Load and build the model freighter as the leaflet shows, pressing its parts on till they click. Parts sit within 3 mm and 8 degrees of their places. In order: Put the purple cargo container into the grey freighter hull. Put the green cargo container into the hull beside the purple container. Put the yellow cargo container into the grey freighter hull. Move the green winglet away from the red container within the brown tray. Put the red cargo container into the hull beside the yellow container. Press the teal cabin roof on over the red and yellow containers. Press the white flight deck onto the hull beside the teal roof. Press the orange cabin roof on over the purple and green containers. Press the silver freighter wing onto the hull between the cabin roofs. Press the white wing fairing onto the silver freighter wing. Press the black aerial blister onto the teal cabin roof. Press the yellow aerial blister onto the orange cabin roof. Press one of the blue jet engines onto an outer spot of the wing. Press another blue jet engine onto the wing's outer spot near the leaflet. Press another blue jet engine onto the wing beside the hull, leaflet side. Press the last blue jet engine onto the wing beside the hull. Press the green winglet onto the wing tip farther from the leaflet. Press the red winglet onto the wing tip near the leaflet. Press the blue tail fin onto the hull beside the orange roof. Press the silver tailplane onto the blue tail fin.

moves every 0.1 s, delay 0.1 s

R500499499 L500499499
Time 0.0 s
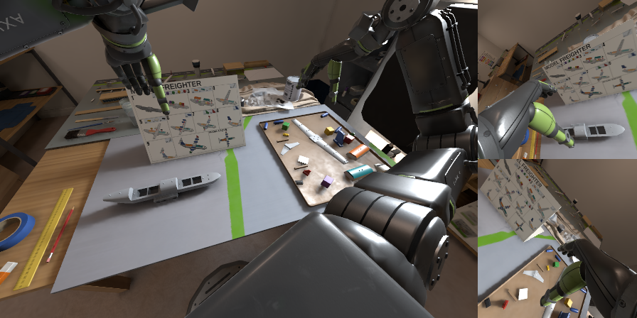C548 R557555367500600501442499582096t515488623i521606624m504606625r487607622l472604602e609558309 L454545338500600500557500418096t515512623i521394624m504394625r487393622l472396602e416515262 E465548

E510500
E536501
L499499498 E569502
E596503
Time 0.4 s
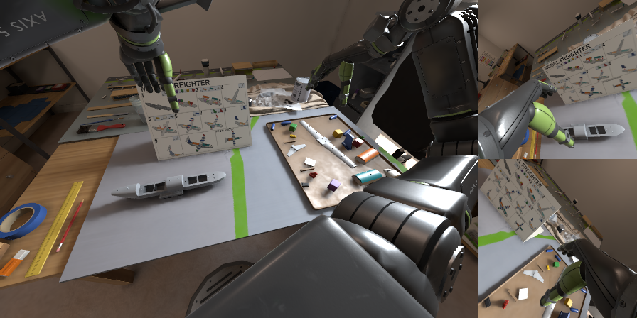C549 R568555362500600501449499586096t515488623i521606624m504606625r487607622l472604602e615558300 L463545342500600500550500413096t515512623i521394624m504394625r487393622l472396602e419514269 E470548

E607504
E598503
E570502
hold
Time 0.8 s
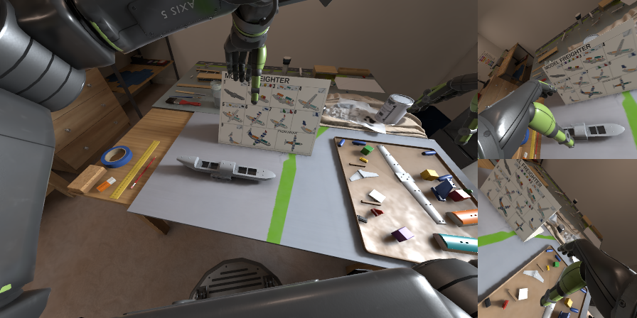C549 R617554322500600501490499600096t515488623i521606624m504606625r487607622l472604602e633558245 L513545348500600500509500400096t515512623i521394624m504394625r487393622l472396602e442514300 E495549

hold
hold
hold
hold
hold
